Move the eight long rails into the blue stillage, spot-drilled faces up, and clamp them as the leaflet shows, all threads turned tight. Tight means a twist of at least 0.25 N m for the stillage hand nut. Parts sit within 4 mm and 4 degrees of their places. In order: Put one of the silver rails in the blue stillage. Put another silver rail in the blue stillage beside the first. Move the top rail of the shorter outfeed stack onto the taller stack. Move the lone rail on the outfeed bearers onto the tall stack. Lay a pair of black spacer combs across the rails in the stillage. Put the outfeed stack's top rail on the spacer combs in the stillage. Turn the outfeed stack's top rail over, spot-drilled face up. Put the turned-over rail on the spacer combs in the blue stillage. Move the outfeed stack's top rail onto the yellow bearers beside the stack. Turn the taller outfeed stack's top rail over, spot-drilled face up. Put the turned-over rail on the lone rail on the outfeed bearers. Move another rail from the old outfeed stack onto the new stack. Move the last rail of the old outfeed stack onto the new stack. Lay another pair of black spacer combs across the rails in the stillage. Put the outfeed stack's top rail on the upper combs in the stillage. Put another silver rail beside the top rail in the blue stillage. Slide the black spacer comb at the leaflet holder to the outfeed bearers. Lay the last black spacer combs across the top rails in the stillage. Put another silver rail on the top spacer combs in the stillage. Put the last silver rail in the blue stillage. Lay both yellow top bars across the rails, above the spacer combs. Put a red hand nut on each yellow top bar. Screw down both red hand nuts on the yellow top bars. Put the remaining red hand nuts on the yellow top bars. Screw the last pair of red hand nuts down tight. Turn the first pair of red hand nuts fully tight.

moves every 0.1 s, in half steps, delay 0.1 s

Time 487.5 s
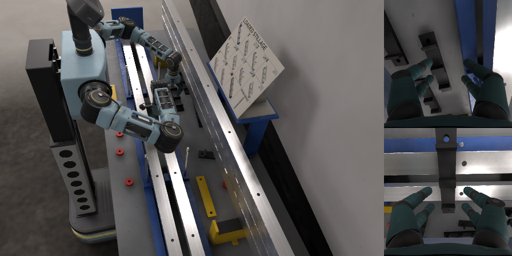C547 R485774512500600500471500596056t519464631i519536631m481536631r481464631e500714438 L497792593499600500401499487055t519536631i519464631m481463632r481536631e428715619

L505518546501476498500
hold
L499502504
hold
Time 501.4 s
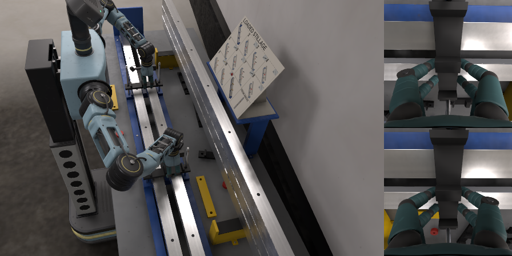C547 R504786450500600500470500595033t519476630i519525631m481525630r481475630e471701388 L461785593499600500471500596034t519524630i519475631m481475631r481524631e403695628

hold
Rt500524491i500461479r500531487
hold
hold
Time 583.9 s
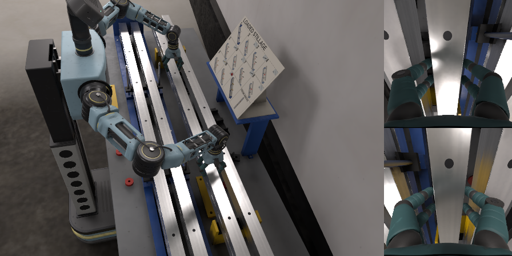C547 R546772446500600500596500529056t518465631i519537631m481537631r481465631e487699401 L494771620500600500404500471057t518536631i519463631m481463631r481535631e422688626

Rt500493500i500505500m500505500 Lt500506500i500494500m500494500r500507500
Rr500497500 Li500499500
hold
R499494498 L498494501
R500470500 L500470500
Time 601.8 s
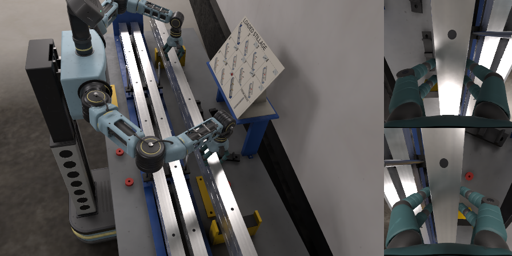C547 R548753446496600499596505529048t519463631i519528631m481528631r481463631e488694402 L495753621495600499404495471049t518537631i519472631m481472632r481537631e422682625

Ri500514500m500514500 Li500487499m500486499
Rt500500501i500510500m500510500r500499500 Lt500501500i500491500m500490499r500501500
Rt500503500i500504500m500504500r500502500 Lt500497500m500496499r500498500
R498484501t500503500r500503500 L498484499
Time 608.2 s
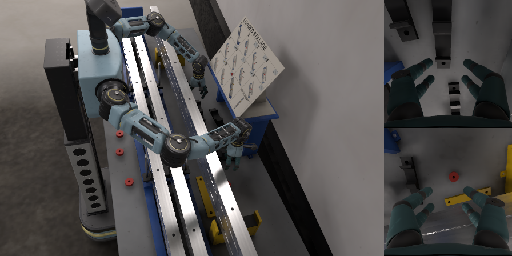C547 R569776459499600500497500400055t519464631i519536631m481536631r481464631e508705417 L532794583499600500402499481055t518536631i519464631m481465630r481536631e471701605

R464582602e521536560 L511512451
R458562618
R457548627 L498500494
R457542627
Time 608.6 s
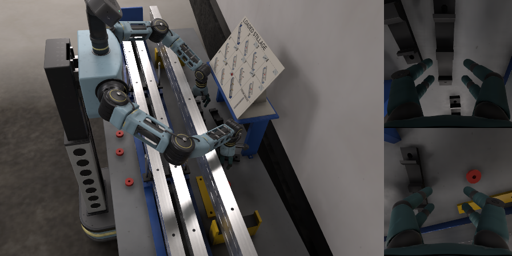C547 R564789476500600500497500400055t519464631i519536631m481536631r481464631e511711427 L535796574499600500402499481055t518536631i519464631m481465630r481536631e473703602

R460538617 L498498501
R470526585
R481514549
hold
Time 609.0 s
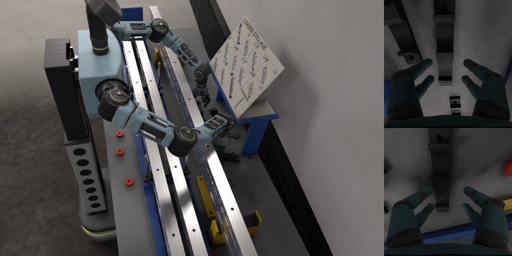C547 R558795494500600500498500400055t519464631i519536631m481536631r481464631e513715437 L535796575500600500402500481055t518536631i519464631m481465630r481536631e473703602

R495500505
hold
hold
hold
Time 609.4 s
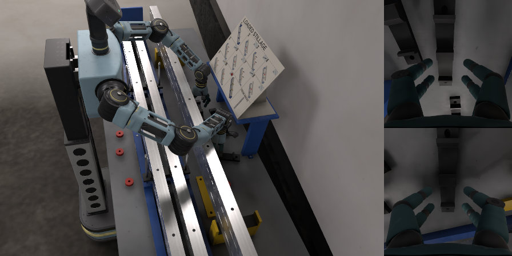C547 R558796495500600500498500400055t519464631i519536631m481536631r481464631e513716438 L535796575500600500402500481055t518536631i519464631m481465630r481536631e473703602

hold
L498500501
R500500500
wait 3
R498498499
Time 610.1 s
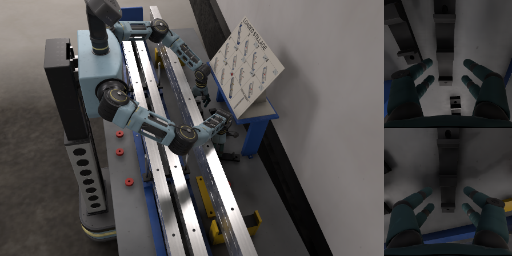C547 R558796495500600500498500400055t519464631i519536631m481536631r481464631e513716438 L535796575500600500402500481055t518536631i519464631m481465630r481536631e473703602

hold
Le508494492
Le515480485
L499498498e521466478
L499498498e525456470
Le527452463
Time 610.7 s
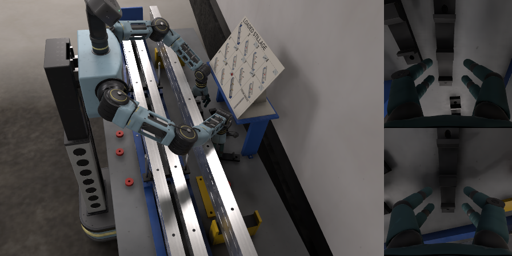C547 R558796495500600500498500400055t519464631i519536631m481536631r481464631e513716438 L535796574500600500402500481055t518536631i519464631m481465630r481536631e476699599

Le528456459
Le521462463
L499496502
hold
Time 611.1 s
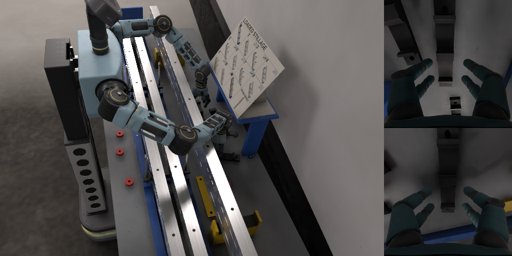C547 R558796495500600500498500400055t519464631i519536631m481536631r481464631e513716438 L535796574500600500402500481055t518536631i519464631m481465630r481536631e479691594

hold
hold
hold
Re509480510
Re519456515
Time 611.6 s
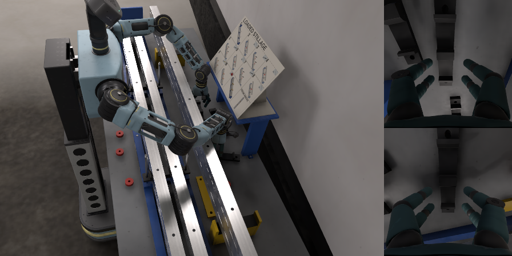C547 R558796495500600500498500400055t519464631i519536631m481536631r481464631e513715438 L535796575500600500402500481055t518536631i519464631m481465630r481536631e479691593

R498498501e522442521
Re522434525
Re519432532
Re517432539
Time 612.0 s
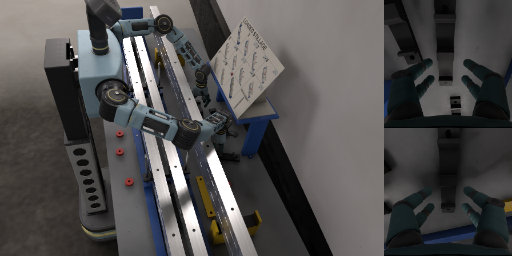C547 R558796495500600500498500400055t519464631i519536631m481536631r481464631e517705441 L535796575500600500402500481055t518536631i519464631m481465630r481536631e479691593

Re516436548
Re510438549
Re508444556
Re502458543
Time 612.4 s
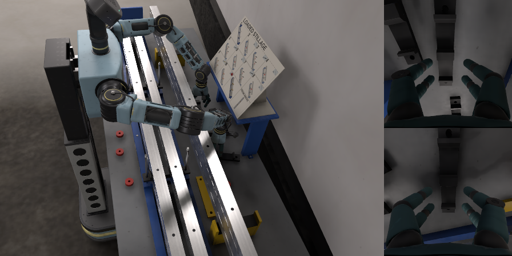C547 R558796495500600500498500400055t519464631i519536631m481536631r481464631e519694448 L535796575500600500402500481055t518536631i519464631m481465630r481536631e479691593

hold
hold
R498498499
hold
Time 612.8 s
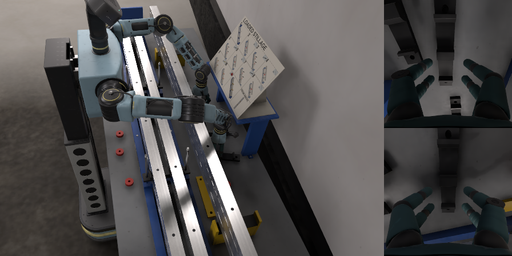C547 R558796495500600500498500400055t519464631i519536631m481536631r481464631e519690451 L535796575500600500402500481055t518536631i519464631m481465630r481536631e479691593

hold
hold
R501522498 L500524500e498532499
R503546497501502502500e497560505 L501546502e496558499
R503560497e495576504 L501560504e493574498
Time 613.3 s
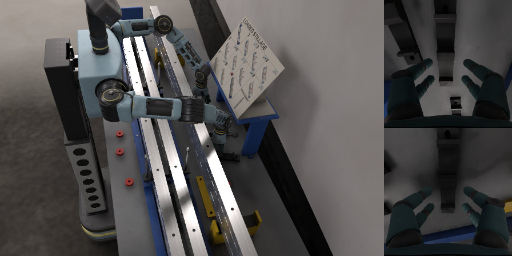C547 R558799495500600500497500400055t519464631i519536631m481536631r481464631e519694452 L535799575500600500402500481055t518536631i519464631m481465630r481536631e479695593

R503558497e492574500 L499556504e493568496
R499548498e491560505 L499548502e492558494
R498538499499500498500e491548507 L496538501e494546493
R496524499 L496524499
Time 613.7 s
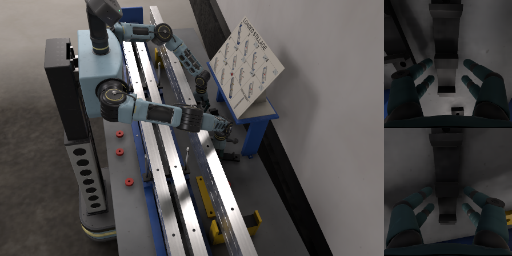C547 R559808495499600500497500400055t519464631i519536631m481536631r481464631e518704452 L536808575499600500402499481055t518536631i519464631m481465630r481536631e478705593

hold
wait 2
L498502501500500500500
hold
Rt500505500i500495500m500495500r500505500 Lt500495500i500505500m500505500r500495500
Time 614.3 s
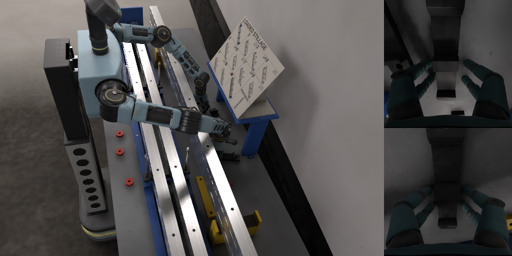C547 R559809495500600500497500400055t519464631i519536631m481536631r481464631e517705452 L536809575500600500402500481055t518536631i519465631m481465630r481536631e478706592

hold
Rt500505500 Lt500495500
Rt500505500i500495500m500495500r500505500 Lt500495500i500505500m500505500r500495500
Rt500505500i500495500m500495500r500505500 Li500505500r500495500
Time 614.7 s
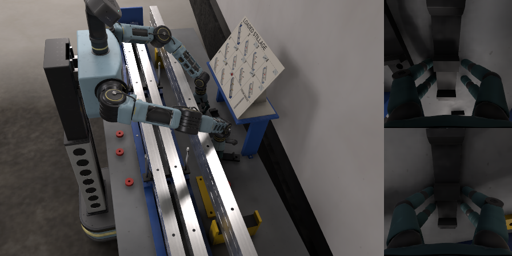C547 R559809495500600500497500400047t519469631i519533631m481533631r481468631e517705452 L536809575500600500402500480047t518530631i519467631m481469631r481534631e478706592

Rt500505500i500495500m500495500r500505500 Lt500495500i500500501m500504500
Rt500505500i500495500m500495500r500505500 Lt500496500i500499500m500499500r500495500
Rt500499500i500495500m500495500r500505500 Lt500496500r500495500
Ri500495500m500495500r500505500 L498504499t500496500r500495500
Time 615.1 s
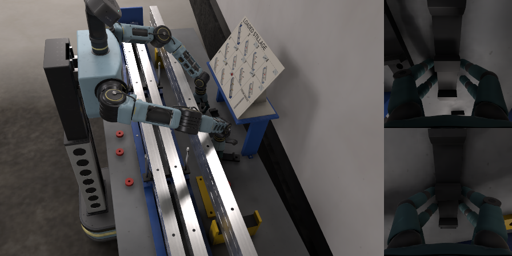C547 R559809495500600500497500400039t519473631i519529631m481529631r481472631e517705452 L535809575500600500402500480042t518525631i519467631m481470631r481531631e478706592

Ri500495500m500495500r500505500 Lt501500500i500501500m500501500r500499500
Ri500495500m500495500r500501500 Lt500491498i500516497m500516497r500485497
Rt500504499i500493498m500493498r500507498 Lt500482493i500531490m500530490r500471490
Rt500514496i500479493m500479493r500522493 Lt500475490i500538485m500537484r500463484
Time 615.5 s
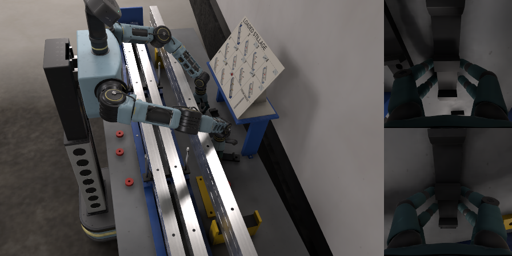C547 R559809495500600500497500400038t519472631i519526631m481526631r481473631e517705452 L535809575500600500402500481035t519524630i519473630m481474630r481525630e478706592

Rt500523492i500466485m500466485r500535485 Li500533486r500468485
Rt500524491i500463482m500463482r500539481 Lt500476490i500532487r500469486
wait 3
R498488501
R496462501e502484479
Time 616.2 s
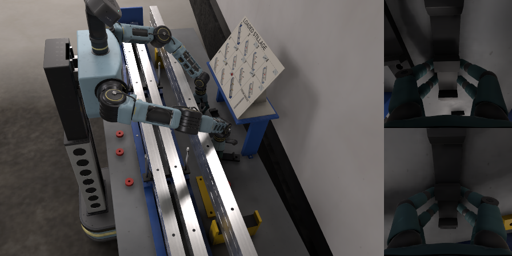C547 R559809495500600500497500400033t519475630i519524630m481524631r481475631e517705452 L536809575500600500402500481034t519523630i519473630m481475630r481524630e478706592

R496444501500492500500 L491490498
R496440499500480500500 L480468495e490482530
R495456495500464500500 L473440493e479470552
R492472494500452500500 L473412493
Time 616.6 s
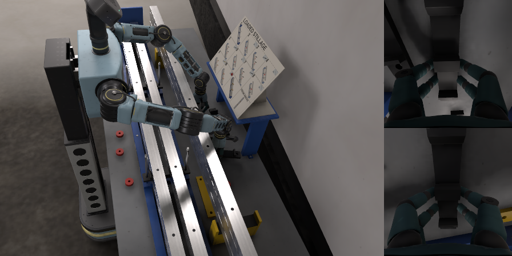C547 R559802495500600500503500400033t519475630i519524630m481524631r481475631e518700447 L534807575500600500402500481034t519523630i519473630m481475630r481524630e476703596

R491486490500444500500e499508484 L482390495
R492494488500440500500e497514482 L489376497
R494498487500440500500 L495368497
R494500487500440500500 L498364499
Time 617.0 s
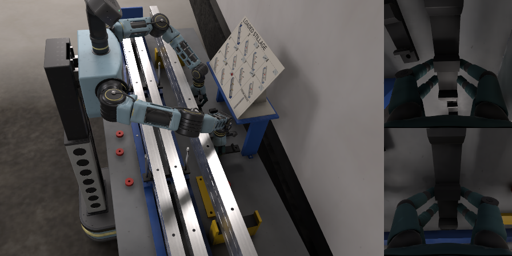C547 R558799493499600500534500406033t519475630i519524630m481524631r481475631e518701444 L531789574501600500402501481034t519523630i519473630m481475630r481524630e473692604

R494498487500440500500 L498362499e481432520
R493498490502440499500 L496360499e478430517
R495496489502440499500 L491360496500504500500e479432512
R495496489502438499500 L484362494500510500500e473436514
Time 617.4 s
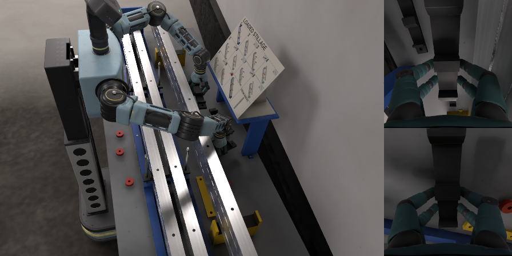C547 R557799492499600500564500423033t519475630i519524630m481524631r481475631e517701441 L531767574501600500402501481034t519523630i519473630m481475630r481524630e468680608

R495498491500438500500 L467374486501522502500e468446517
R496498493500440500500 L445390476501538502500e460450522
R498498494500440500500 L425416471501554502500e458464527
R498498494500440500500 L411444471501564502500e454472530
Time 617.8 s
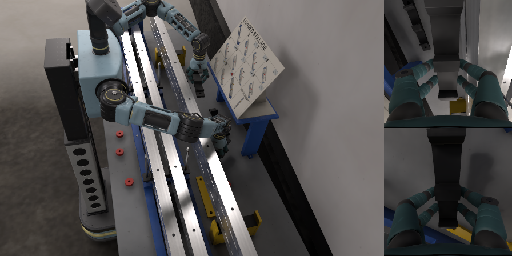C547 R557799490499600500587500451033t519475630i519524630m481524631r481475631e517701440 L526747572501600500400501495034t519523630i519473630m481475630r481524630e462671612

R498498494500440500500 L406466483501570502500e452486534
R499498496500440500500 L402478501501572502500e442494539
R499498496502438499500 L405484523499572502500e430504547
R499498496502438499500 L402486544499572504500
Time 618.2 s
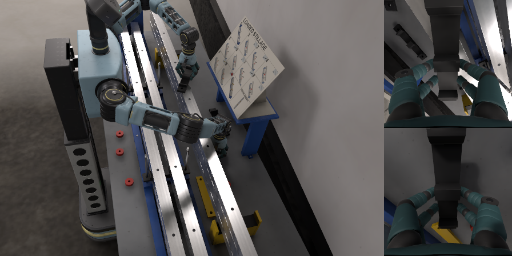C547 R557799489499600500599501483033t519475630i519524630m481524631r481475631e517702440 L511742569502600500406501533034t519523630i519473630m481475630r481524630e452669619

R499494496500438500500 L403486561501572504500
R499492496500440500500 L403488575501572502500
R501466496500450500500 L403488584501572502500
R499426496500468500500e500456477 L404488587501572502500
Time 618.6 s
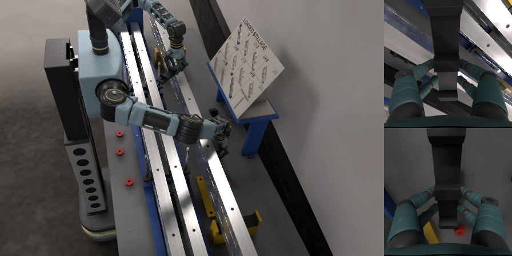C547 R557799489499600500598501519033t519475630i519524630m481524631r481475631e517701438 L496740580501600500427501568034t519523630i519473630m481475630r481524630e433674629

R499386498e500434471 L404490587501570504500
R498364499 L407490584501568504500
R498356499500500500500 L422492570501558504500
R499356498 L448494546501538502500
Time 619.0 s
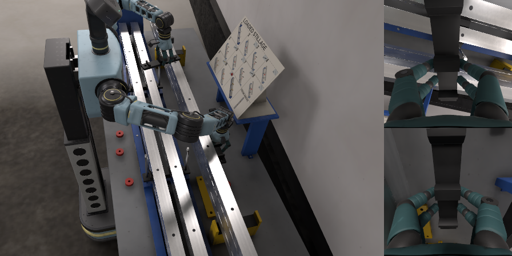C547 R557781489500600500596500529033t519475630i519524630m481524631r481475631e516690432 L481738595501600499459501591034t519523630i519473630m481475630r481524630e411686632

R496356495500496500500e488438472 L473496522502520501500
R491358490501490502500e483438469
R478368479501474502500e479444462
R461386465499456502500e471454448
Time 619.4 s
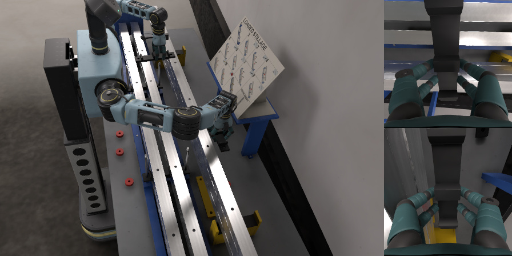C547 R557758488500600500595500532033t519475630i519524630m481524631r481475631e514680426 L476738599501600500471500596034t519523630i519473630m481475630r481524630e407688632

R447412453499440502500
R439438447499432502500
R438460443501428502500
R438476443499426502500
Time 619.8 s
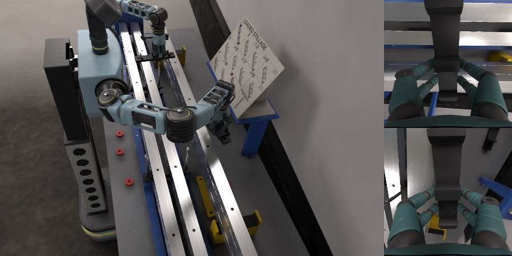C547 R549744481500600500579500562033t519475630i519524630m481524631r481475631e507677415 L476738599501600500471500596034t519523630i519473630m481475630r481524630e407688632

R438482441499426502500
R436484443498424501500
R434486444500426500500e450512441
R434486444501426502500e446514442
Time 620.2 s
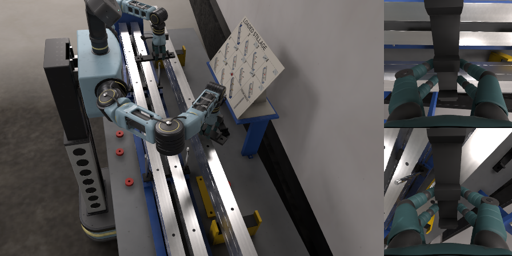C547 R539741472500600500546500589033t519475630i519524630m481524631r481475631e499679404 L476738599500600500471500596034t519523630i519473630m481475630r481524630e407688632

R436486441499426502500e445518447
R436486443499424502500e441524446
R436488443499426502500
R437488447499428502500
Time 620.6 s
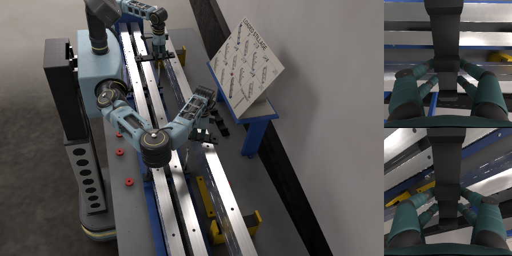C547 R528739463500600500504500600033t519475630i519524630m481524631r481475631e489683395 L476738599500600500471500596034t519523630i519473630m481475630r481524630e407688632

R448490456499442502500
R467492470498462501500 Lt500477491m500535483r500469487
R483496484
R492498494498492501500
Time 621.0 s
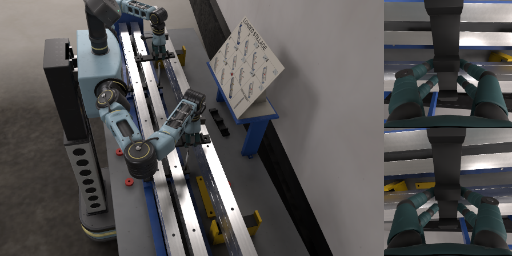C547 R521737456500600500473500596033t519475630i519524630m481524631r481475631e482686390 L476738599501600500471500596034t519523630i519473630m481475630r481524630e407688632

hold
hold
R498498499501500502500
hold
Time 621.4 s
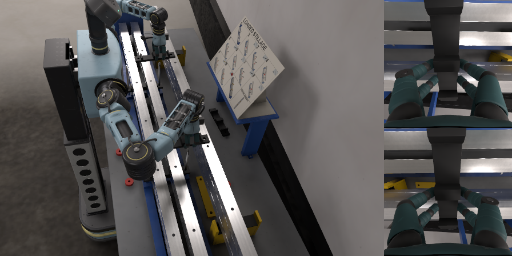C547 R520737456500600499471501596033t519475630i519524630m481524631r481475631e482687390 L476738599500600500471500596034t519523630i519473630m481475630r481524630e407688632

hold
hold
B496500500
B483500500
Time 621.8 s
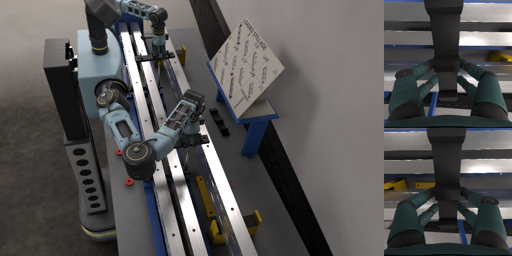C547 R520737455499600500471500596033t519475630i519524630m481524631r481475631e481687390 L476738599500600500471500596034t519523630i519473630m481475630r481524630e407688632

B469500500
B460500500
B463500500
B475500500
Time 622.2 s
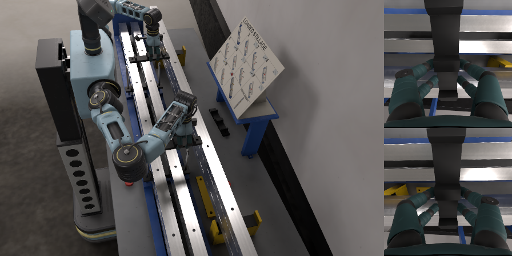C547 R507737452499600500471500596033t519475630i519524630m481524631r481475631e467687385 L463737595501600500471500596034t519523630i519473630m481475630r481524630e392688628

hold
hold
R516504504
hold
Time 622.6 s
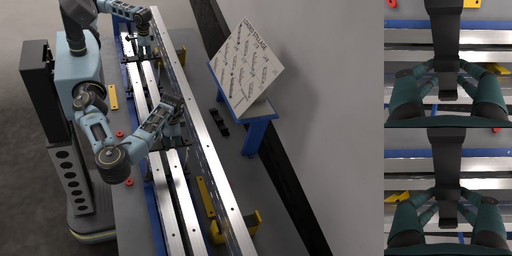C547 R505738451499600500471500596033t519475630i519524630m481524631r481475631e466686385 L461738594500600500471500596034t519523630i519473630m481475630r481524630e391688627

hold
hold
hold
R502500501
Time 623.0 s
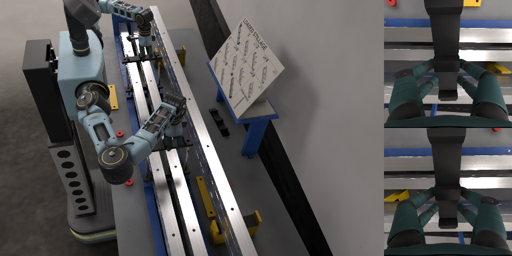C547 R503737450500600500471500596033t519475630i519524630m481524631r481475631e465687385 L459737594501600500471500596034t519523630i519473630m481475630r481524630e391688627

hold
hold
hold
R495512495t500522493 L495512495
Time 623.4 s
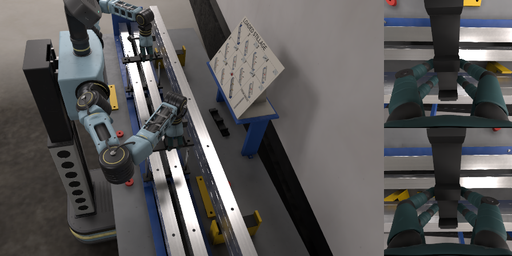C547 R504737451499600500471500596033t519475630i519524630m481524631r481475631e465687385 L460738594500600500471500596034t519523630i519473630m481475630r481524630e391688627

R496526493501500498500 L496524495
R496528493 L498524494
hold
hold
